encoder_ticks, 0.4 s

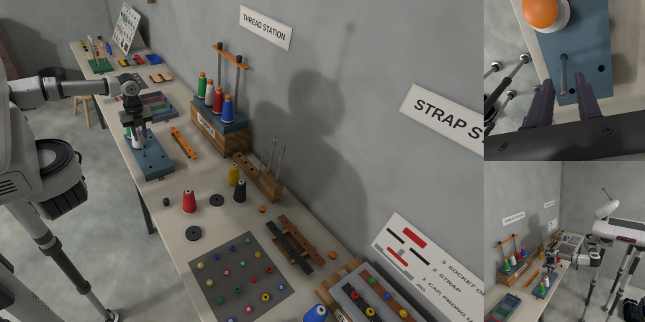R joints -109 104 92 113 78 83 -92, 519 361 147, 1 0 -100, 100 0 1, 26. Torso joints 662. Base. Camera 345 -571 830, 45 60 -67, 84 -54 8
805,3227,3093,3329,2935,2990,998,26,662,0,0,2048

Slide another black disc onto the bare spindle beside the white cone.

813,3278,3035,3333,2880,3026,976,26,662,0,0,2048
